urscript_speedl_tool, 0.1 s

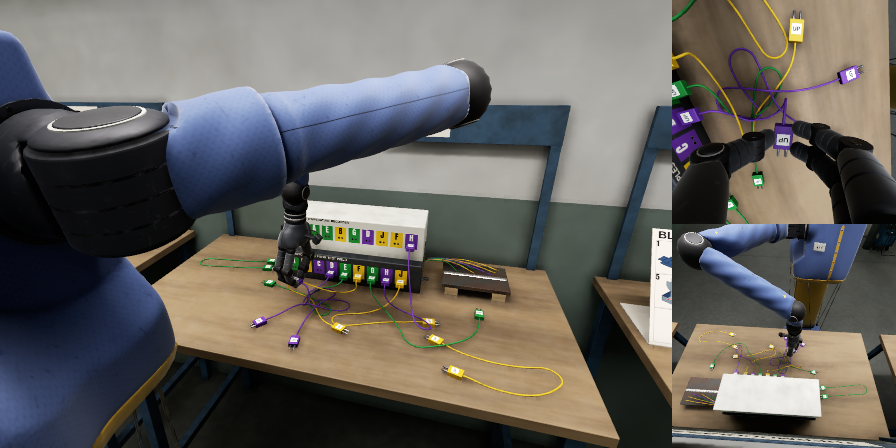R -126 555 947, -5 100 1, -57 -2 -82, 19, tips 0 -22 176, 15 20 177, -15 19 177. Base. Camera 667, -1 38 92, 100 2 0

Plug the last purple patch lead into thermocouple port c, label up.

speedl(in_tool([-0.070, -0.133, 0.021, 0.06, -0.03, 1.80]), a=5)
rq_move(248)
set_thumb([0.000, 0.000, 0.000])
set_index([0.000, 0.000, 0.000])
set_middle([0.000, 0.000, 0.000])
set_base([0.000, 0.000, 0.00])
